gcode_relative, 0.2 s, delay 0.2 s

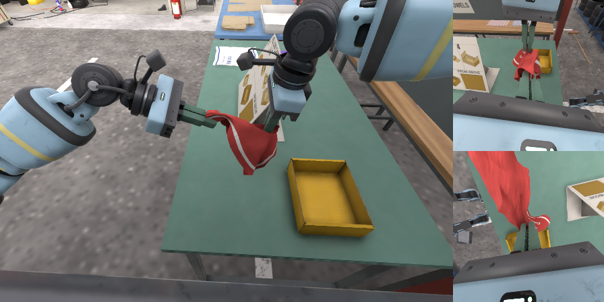R 499 -76 1089, 10 14 -99, 99 0 11, 4. L 479 55 1113, 12 -88 -45, -97 -1 -23, 2. Base. Camera 143 4 1396, 66 3 -75, 5 -100 0

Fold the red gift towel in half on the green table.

T1 G91 G1 X1.0 Y1.1 Z-0.7 A2.8 B0.0 C0.4 S34.6
T2 G91 G1 X1.3 Y0.9 Z8.4 A2.3 B-1.5 C0.4 S0.0
